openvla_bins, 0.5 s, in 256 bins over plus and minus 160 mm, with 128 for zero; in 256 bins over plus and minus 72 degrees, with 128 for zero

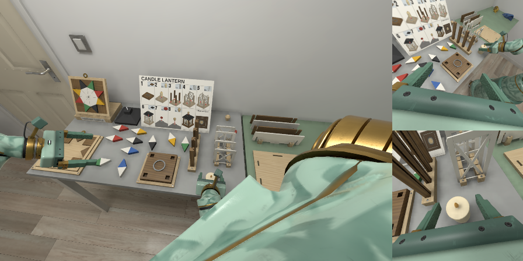R 67 207 722, 10 -18 98, 99 10 -8, 80. L -363 62 554, 72 9 69, 47 67 -57, 110. Base. Head -38 49. Camera 1544, 0 -66 -76

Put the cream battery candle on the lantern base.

128 133 137 128 128 128 185 128 128 128 128 128 128 255 128 128 128 128 128
